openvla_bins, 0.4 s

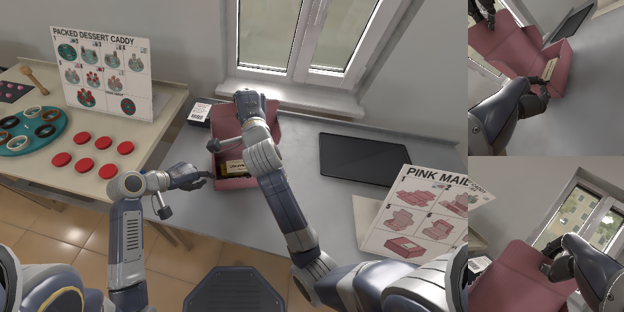R 18 -150 589, -9 -22 97, -7 -97 -23, 0, tips 16 39 123, 26 53 124, 6 52 124, -10 41 57, -22 41 52. L -127 103 664, 16 46 87, -73 65 -20, 0, tips 33 -78 95, 29 -110 121, 6 -40 64, -10 -37 58, -22 -37 54. Base. Head 0 54. Camera 1431, 0 -59 -81

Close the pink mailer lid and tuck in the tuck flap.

131 148 127 177 125 132 0 128 128 128 128 128 128 128 128 128 128 128 128 128 129 127 128 128 128 128 128 128 0 128 128 128 128 128 128 128 128 128 128 128 128 128 128 128 128 128 128 128 128
